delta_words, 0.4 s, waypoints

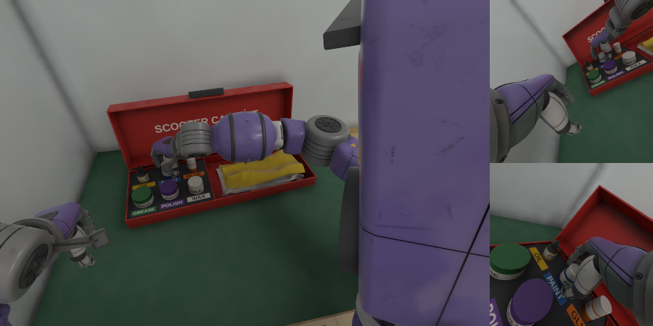R -227 500 517, -17 98 13, -74 -22 64, 45, tips 15 16 124, 24 76 126, 6 76 125, -10 40 66. L -279 407 221, -4 100 8, 46 9 -88, 43, tips 14 -17 124, 21 -76 125, 4 -76 125, -13 -77 122. Base. Camera 550, 0 68 73, 100 0 0

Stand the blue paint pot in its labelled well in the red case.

R right 1 up 24 near 1 tipaway 0 open 3t500497501i500500500m500500500r500500500 L right 0t500500500i500500500r500500500
